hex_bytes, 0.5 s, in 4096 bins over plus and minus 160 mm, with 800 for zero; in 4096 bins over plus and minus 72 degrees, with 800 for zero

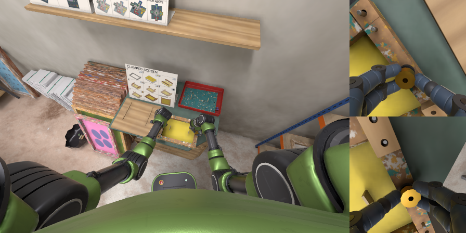R 163 935 361, 16 98 -11, 83 -19 -52, 14, tips 0 -16 144, 12 15 145, -12 16 146. L -98 934 434, 3 100 -6, -57 7 82, 14, tips 0 15 144, 12 -17 146, -12 -15 146. Base. Head -5 62. Camera 986, 0 88 47, 100 0 0

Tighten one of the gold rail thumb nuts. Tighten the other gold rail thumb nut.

80F7F4800806779A98FF38008008008008008008008008007F87FE7F37F381BA98FFF800800800800800800800800800800800800800800
